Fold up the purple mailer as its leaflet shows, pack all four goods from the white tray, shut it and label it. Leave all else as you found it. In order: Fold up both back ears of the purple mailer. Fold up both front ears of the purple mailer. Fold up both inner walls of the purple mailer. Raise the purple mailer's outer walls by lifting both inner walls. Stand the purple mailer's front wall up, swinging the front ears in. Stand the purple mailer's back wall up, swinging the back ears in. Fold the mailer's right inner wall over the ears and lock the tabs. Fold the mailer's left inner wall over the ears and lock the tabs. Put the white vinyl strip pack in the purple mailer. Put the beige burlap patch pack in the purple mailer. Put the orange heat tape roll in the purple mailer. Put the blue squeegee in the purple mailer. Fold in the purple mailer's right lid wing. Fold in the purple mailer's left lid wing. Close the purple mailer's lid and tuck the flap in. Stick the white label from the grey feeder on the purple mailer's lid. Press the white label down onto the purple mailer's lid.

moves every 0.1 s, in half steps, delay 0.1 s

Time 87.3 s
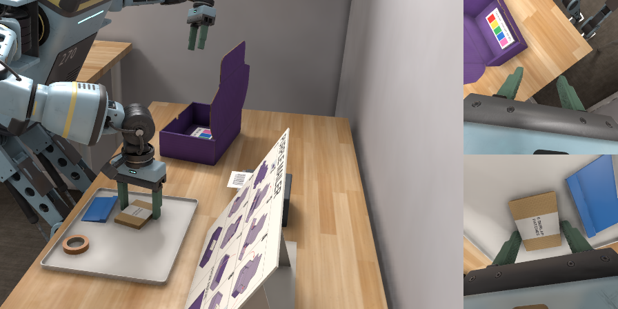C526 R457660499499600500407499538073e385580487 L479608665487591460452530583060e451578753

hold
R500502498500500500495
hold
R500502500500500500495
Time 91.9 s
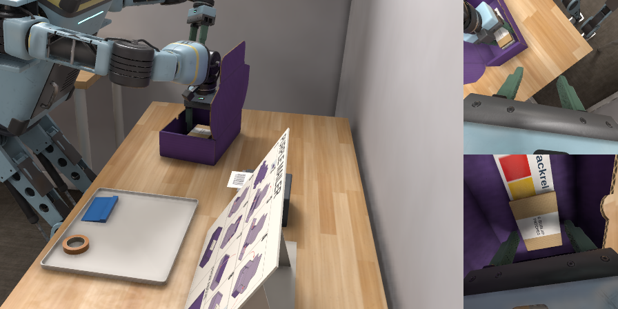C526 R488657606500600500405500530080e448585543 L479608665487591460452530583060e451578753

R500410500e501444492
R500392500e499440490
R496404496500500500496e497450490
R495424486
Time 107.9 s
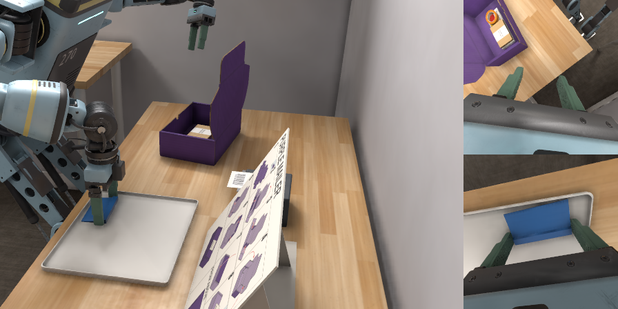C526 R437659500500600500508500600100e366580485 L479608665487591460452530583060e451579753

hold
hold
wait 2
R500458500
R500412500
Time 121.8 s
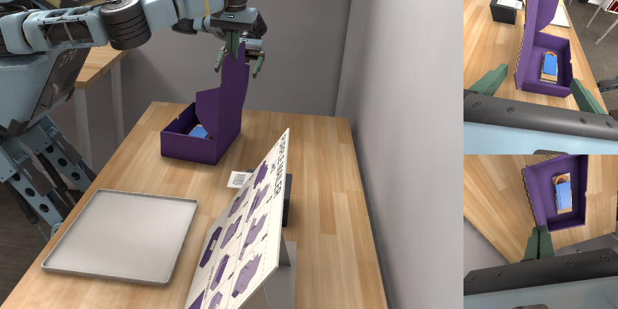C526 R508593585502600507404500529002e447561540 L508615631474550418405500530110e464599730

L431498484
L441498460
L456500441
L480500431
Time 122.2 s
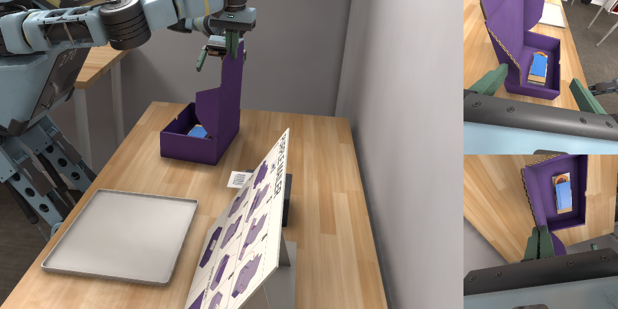C526 R507593586502600507404500528002e447561540 L495615627476550417404500528110e463600732

L501500428
L520500435
L527502446
L522502469
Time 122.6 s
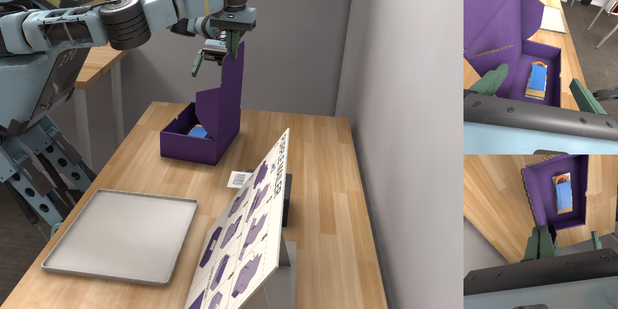C526 R507593585502600507404500529002e447561539 L496615613475550417404500529110e468600721

hold
hold
hold
L486498525
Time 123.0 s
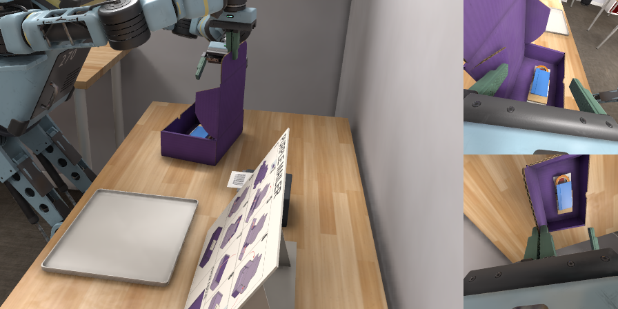C526 R508593585503600506405501531002e447561539 L497615611475550417404500529109e468600720

L469498554
L479496576e470492570
L497496578500500500460
L511496569504502500460
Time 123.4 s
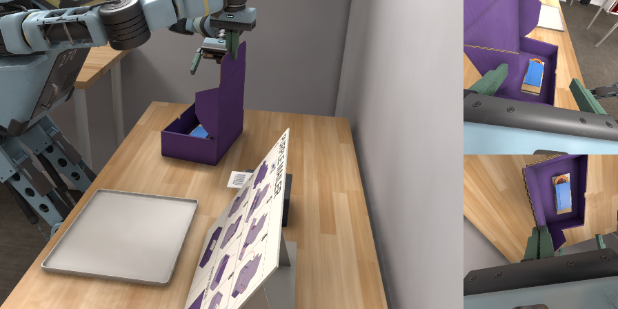C526 R507593585502600506405500530002e447561539 L493614625475550417404500529103e462599733

L509502554508502499460
L496520538520500495460
L482544525533500490460
L469564514545502487460
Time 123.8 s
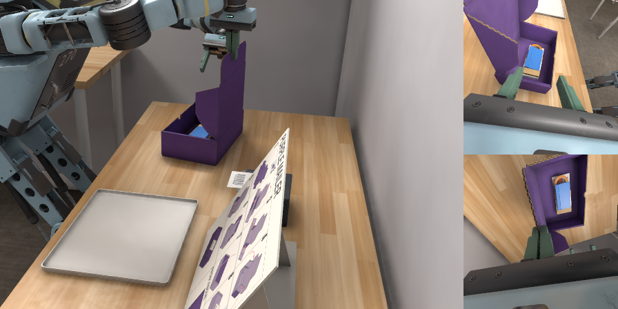C526 R507593585502600507405500530002e447561539 L492619634477562425404500529045e461596738

L462574502551502485460
L465574486549500485469
L472568474541500487500
L484554477524500492500
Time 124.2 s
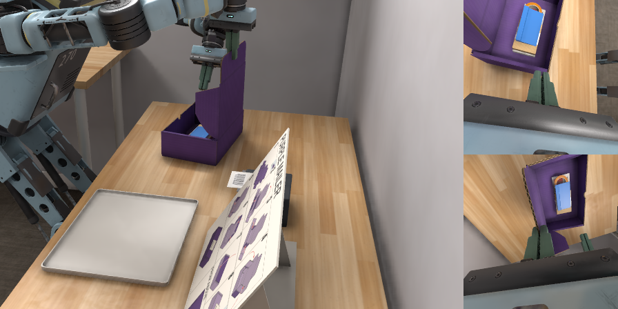C526 R507593585502600507405500530002e447561539 L485634632485586451404500529000e466593730

L493538488510500497500e509502481
L498530498
L500524500
L500518500
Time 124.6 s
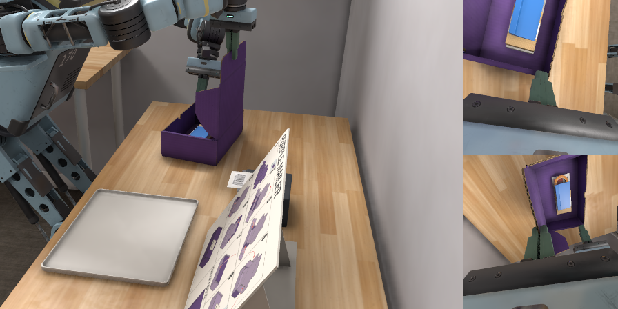C526 R507593585502600507405500530002e447561539 L484640630486588455404500529000e467594728

hold
hold
R498510502493500480500
R492510505485500457500
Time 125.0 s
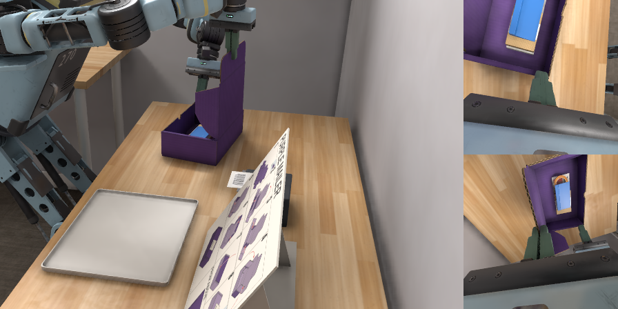C526 R507593585508600505405506531002e446561537 L484640630486588454404500529000e466594728

R490514505482500445500
R494514502480502441500
R498518500480502439500e477500457
R502520498478500439500
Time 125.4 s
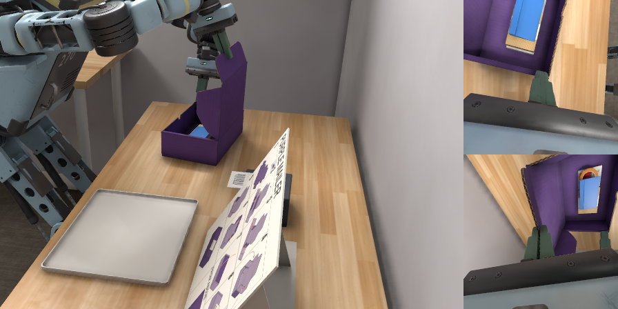C526 R505594586549587492417549527002e440562526 L484640630486588454404500529000e466594728

R510522495478500439500
R518526493480502439500
R525530490480502441500
R535534488480502441500
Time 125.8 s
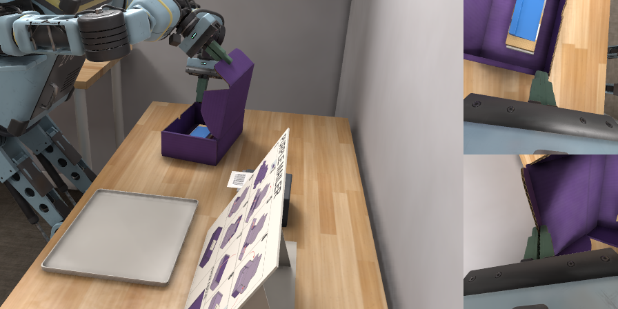C526 R507599586582554481448584517002e439566523 L484640630486588454404500529000e466594728

R549544483480502441500
R559552480480502441500e513560515
R545542483487502459500e511544517
hold
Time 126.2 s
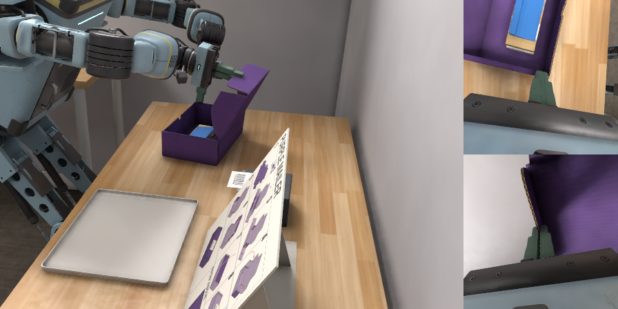C526 R517608583596514477486599504002e441577525 L484640630486588454404500529000e466594728

R488488501507502520500
R463460510515504547524e491482485
R447452513520502563500e491482489
R447458515522500565540e493468492
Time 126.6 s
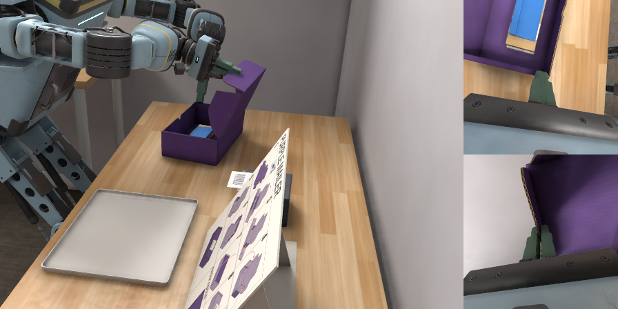C526 R510601584588543478459590513019e440574523 L484640630486588454404500529000e466594728

R445454520519500551533
R441448522512500531500
R455450517505500520500
R476454508503502518500
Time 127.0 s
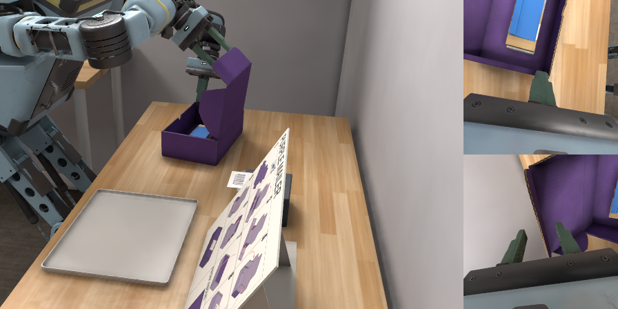C526 R498591588573567484436574520052e440566524 L484640630486588454404500529000e466594728

R506456498506504530500
R533454488509504544500
R545458485509504550500e515460541 Le500504500
R544470491509504548500e513448549
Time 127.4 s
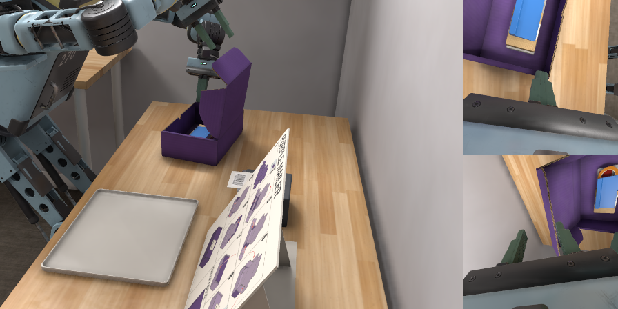C526 R503581586550585486419552526052e442559530 L484640630486588454404500529000e466594728

R542494499511502545500e518466555
R544522505513502543500e524494561
R543540507513500539500
R535540510510500531500
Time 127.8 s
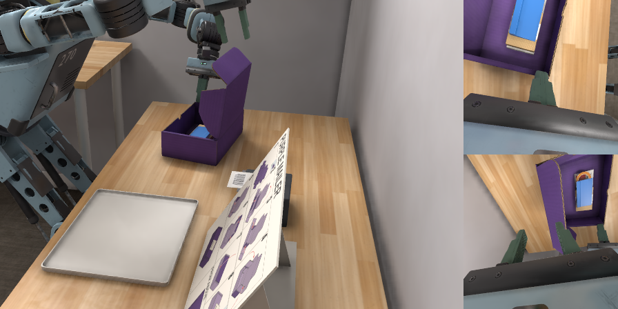C526 R512584587520598493407521530052e447555543 L484640630486588454404500529000e466594728

R531536510510500527500
R531536510508502526500
R524528506507502522500
R512516503
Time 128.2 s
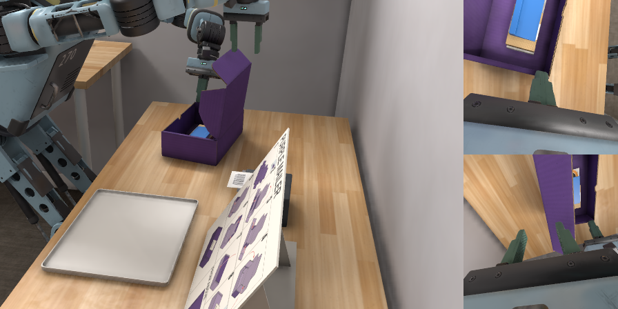C526 R518591589501600500405501531052e451558558 L484640630486588454404500529000e466594728

R504506500500500502500
hold
hold
R486522505
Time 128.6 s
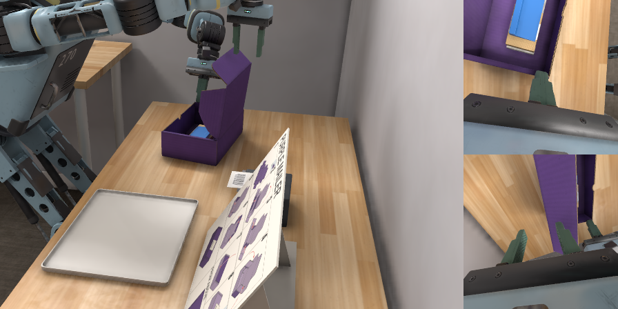C526 R518591589500600500405500531052e451558559 L484640630486588454404500529000e466594728

R467542510
R451542515e490528433
R439528520e484508437
R435530520e484508445
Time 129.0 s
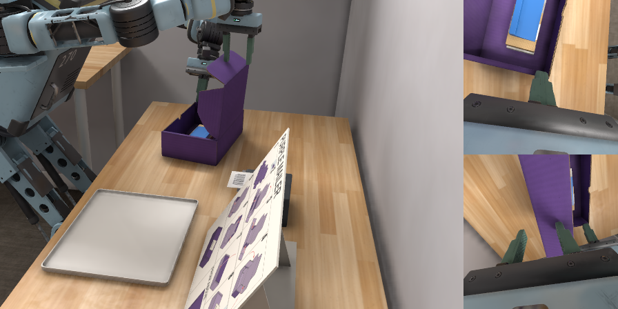C526 R508599593500600500405500531052e449563547 L484640630486588454404500529000e467594728

R437534520
R441546520
R445550518500500500500
R453558515
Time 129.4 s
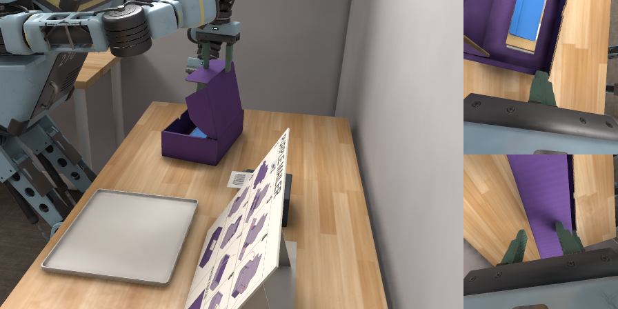C526 R494607597500600500405500531052e447567538 L484640630486588454404500529000e466594728

R463566512498500496500
R475564510493500480500e493522478
R482558505488500467480e490512477
R488550503485500459500
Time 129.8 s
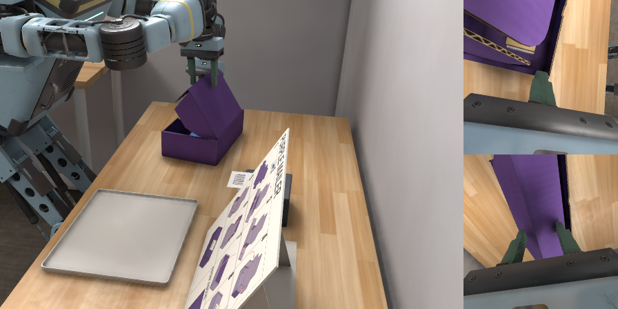C526 R487620599513599496406514531052e446572534 L484640630486588454404500529000e466594728

R494546502485500457500
R494546502485500457500
R494546502485500457500
R494550502485500459500 L498516502
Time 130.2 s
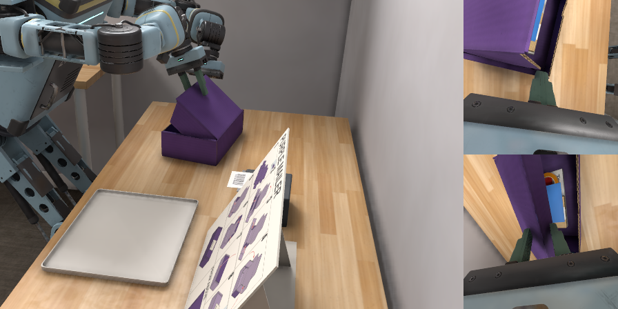C526 R484628600544589486416546527033e445575533 L484640630487588454404501529000e466594728

R490552503488500467523
R486542505500500498500
R482528505510502533500e495510490
R484518505517502553500e493506486
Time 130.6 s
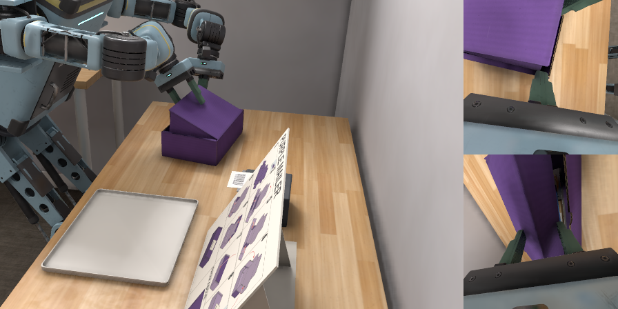C526 R480636602547587485417549527057e446579534 L484640630487588454404500529000e466594728

R482518505520500557500e493512486
R484520505518500555500
R486520505515500549500
R490524505512500535500
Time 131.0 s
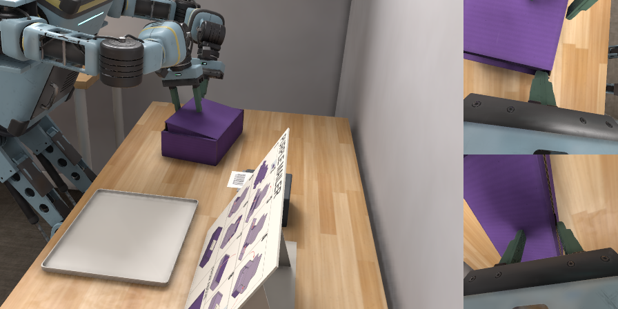C526 R477640603510599496406510531056e445583533 L484640630486588454404500529000e466594728

R494526502507500522500
R496518502
hold
R500506500
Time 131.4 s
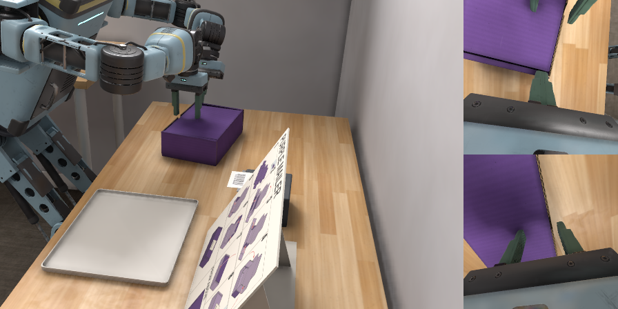C526 R476643603501600500405501532056e445586533 L484640630486588454404500529000e466594728

hold
R498500500 L498510500
R492470495 L500478500502504500500
R485438485502500500476 L502444498502512496500
R480432465503500490500 L510434493501532486500
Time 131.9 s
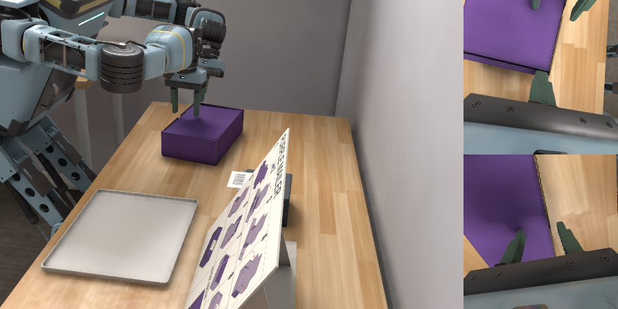C526 R474636602501600500405501531049e444583531 L485635630486588455406501533000e467591728

R474452446503500482500e462468432 L515456491503552480500
R469464424504500472500 L521476489502562476500
R462466406504500464500 L523482488502564476500
R457464399506500462500 L523484490502566476500
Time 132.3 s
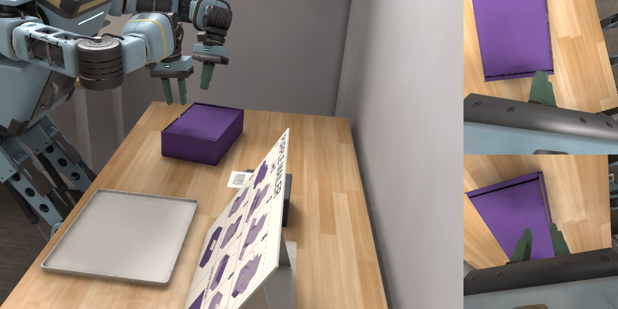C526 R467627586521598503407519532032e431578512 L489628628483592464429514569000e471587720

R460466404506500464500 L523484488502566474500
R474480442503500478500 L525486488502566474500
R491494481 L525486490502566474500
L528486492500566474500
